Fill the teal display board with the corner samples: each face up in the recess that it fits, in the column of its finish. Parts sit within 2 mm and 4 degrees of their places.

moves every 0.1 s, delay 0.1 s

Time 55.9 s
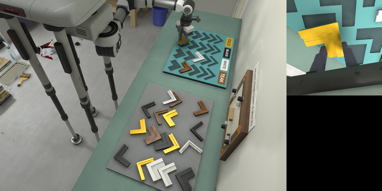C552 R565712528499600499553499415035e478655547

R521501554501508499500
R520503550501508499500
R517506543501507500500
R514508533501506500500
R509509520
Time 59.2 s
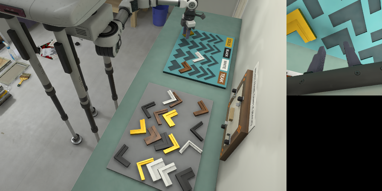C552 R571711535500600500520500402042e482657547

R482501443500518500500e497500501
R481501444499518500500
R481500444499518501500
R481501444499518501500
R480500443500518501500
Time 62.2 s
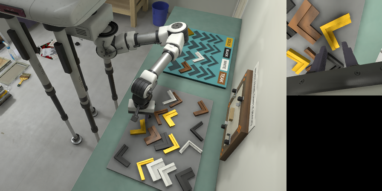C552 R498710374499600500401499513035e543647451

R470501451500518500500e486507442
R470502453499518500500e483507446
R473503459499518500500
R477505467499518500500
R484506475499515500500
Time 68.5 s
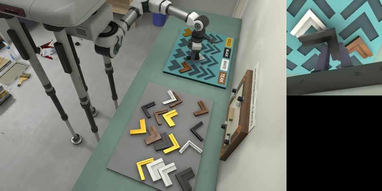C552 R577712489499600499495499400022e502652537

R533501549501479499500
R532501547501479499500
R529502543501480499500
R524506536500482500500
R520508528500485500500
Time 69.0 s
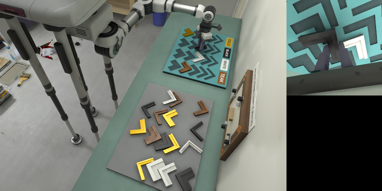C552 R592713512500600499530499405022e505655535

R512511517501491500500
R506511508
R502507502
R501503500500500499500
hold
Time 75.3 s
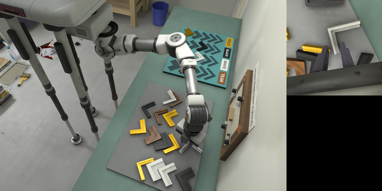C552 R549714347500600500572500430026e540649436

hold
R500505500
R500511501
R500516501
R500517501
R500515500
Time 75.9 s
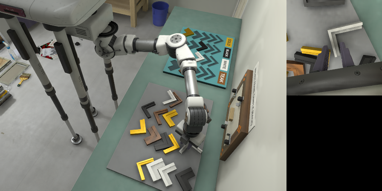C552 R549718347500600500572500430026e540651436

R500512500
R500507500
hold
hold
R500499500500500500481
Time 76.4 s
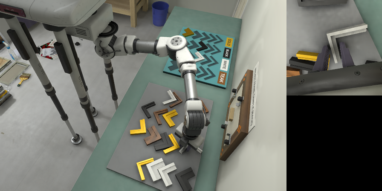C552 R549722347500600500572500430026e541653436

hold
hold
hold
hold
hold
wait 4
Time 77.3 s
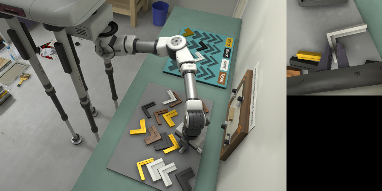C552 R549722347500600500572500430013e541653436

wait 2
R500494500
R500487501
R502479509500502500500
R503478519500505500500
R508481534500510500500
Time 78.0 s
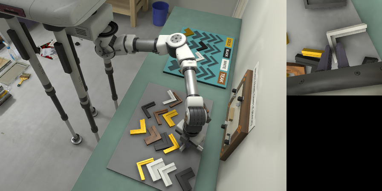C552 R549717350500600500570500429013e541650437

R511489547501515500500
R514495555501518501500
R515498556501520501500
R517499555500520500500
R518500554500520500500
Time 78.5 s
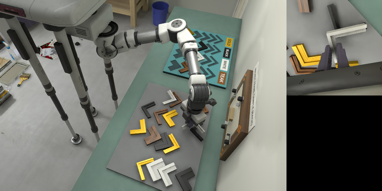C552 R556712374500600500548500412013e543646459

R520500554501520500500e496506549
R521501554501520500500
R521500554501520500500
R521500553500520500500
R522500553500520500500
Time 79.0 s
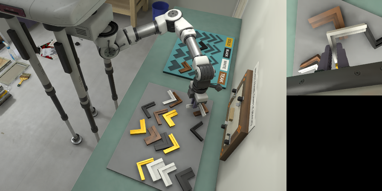C552 R565712398500600500518500402013e540648484

R523501553500520500500
R523501553501520500500
R523500553501521500500
R523500552500521500500
R523500552500520500500
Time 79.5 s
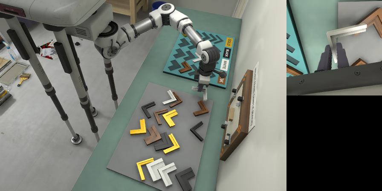C552 R577712427500600500479500402013e533651503

R523500552500520500500
R524499553500520500500
R525500552500521500500
R525500552500520500500
R526500551501520500500
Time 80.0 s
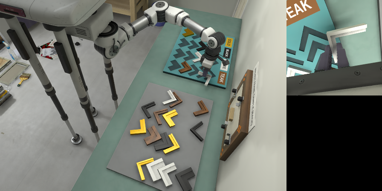C552 R589712453500600499447499415013e526654516

R526499551501520500500
R528500550500521500500
R529501549500521500500
R529502546500521500500
R527503542501520499500
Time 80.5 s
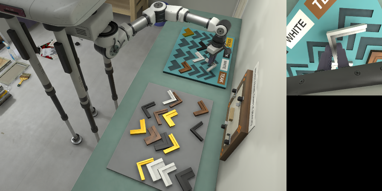C552 R603712478499600499421498439013e523657520

R523505535501518499500
R519508527501514499500
R512510517500509500500
R506511507500504500500
R501507502
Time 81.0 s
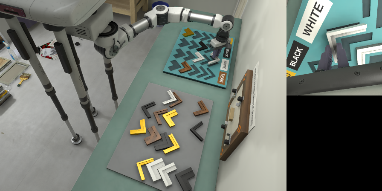C552 R612716492499600499409499459013e526660517

hold
R500500500
hold
hold
R500503500
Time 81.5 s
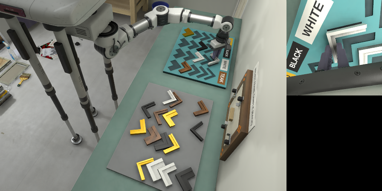C552 R612717492499600499409499459013e526661517

R501507500
R501509500
R501508500
R500506500
R500505500
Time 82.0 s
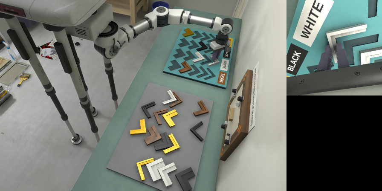C552 R613720492499600499409499459013e527662517

hold
hold
hold
hold
R500501500500500500510
R500501500500500500507
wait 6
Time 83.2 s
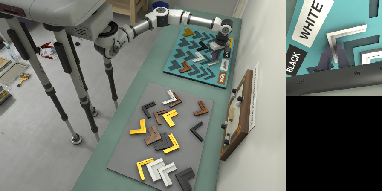C552 R613722492499600499409499459020e527663517

R500496500
R500490500
R495482496500501500500
R488476490500504500500
R476477480500508500500
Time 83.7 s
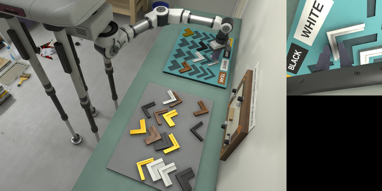C552 R612719492499600499409499459020e526661517

R465484470500513500500e484494517
R457492463500517500510
R455496461500518501500
R454499461500519501500
R453500460500519501500
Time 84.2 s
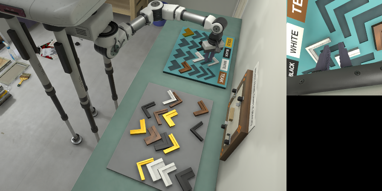C552 R595711478500600500402500481020e519657524

R453501460499519501500
R453501460499518501500
R454501460499519501500
R454501459500519501500
R454500459500519500500
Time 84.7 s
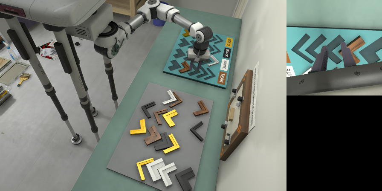C552 R572710458500600500401500513030e516657527

R453500459500518500500
R453500460499518501500
R454501461499519501500
R454501461500519501500
R454500460500519500500
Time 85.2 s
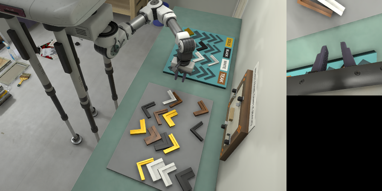C552 R549710438500600500410500544030e520655523

R454500460500518500500
R454500460499518501500
R455501461499518501500
R456502462500519500500
R461504467500519500500
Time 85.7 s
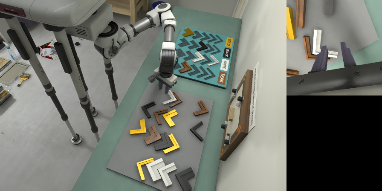C552 R526711418500600500429500571030e531653508

R467505472500518501500
R475505479499515501500
R483505485499512500500
R490504492500507500500
R496502497500503500500
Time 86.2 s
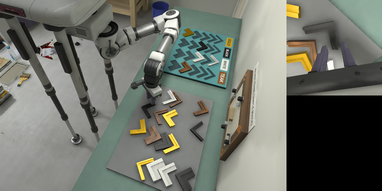C552 R511713406500600500450500587030e539653491

hold
hold
R500505500
R500511500
R500516500
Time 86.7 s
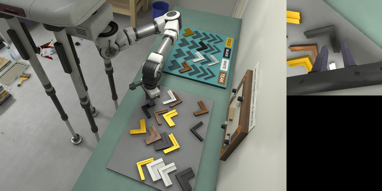C552 R510713405500600500454500589030e540653489

R500517500
R500515500e502511499
R500511500
R500506500
hold
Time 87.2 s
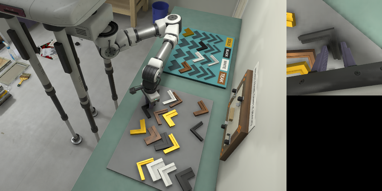C552 R509721405500600500454500589030e541658489

hold
R500500500500501500479
hold
hold
hold
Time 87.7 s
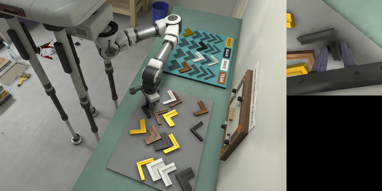C552 R509722405500600500455500589023e541658489

hold
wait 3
R500493500
R501486501500499500500
R505481505500497500500
R510480511500495500500
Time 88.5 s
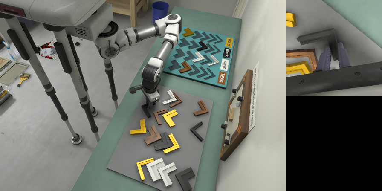C552 R510719405500600500455500589017e541657489

R516484518500489500500
R521490523500484500500
R523495525500480500500
R523497525500479500500
R523498525501479500500
